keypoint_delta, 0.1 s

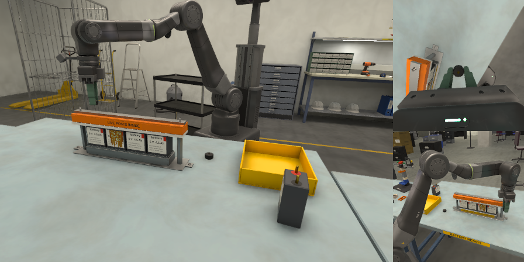R -363 176 789, 0 100 -1, -17 1 99, 26. Base. Camera 321, 1 33 94, 100 -3 0

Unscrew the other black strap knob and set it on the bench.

R500544515491500527506499476
